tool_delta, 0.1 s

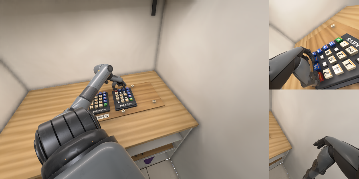R 340 199 133, 0 100 0, 77 0 64, 96, tips 17 -13 122, 29 106 123, 6 107 125, -18 107 121. L -124 556 629, 0 100 0, -89 0 -45, 16, tips 17 -24 110, 26 -70 110, 6 -44 75, -13 -40 67. Base. Head 50 42. Camera 607, 0 67 74, 100 0 0

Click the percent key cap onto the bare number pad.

R500499500500500500500 L488531493500500489502t500501498i500501499m500500500r500500500 B500500500
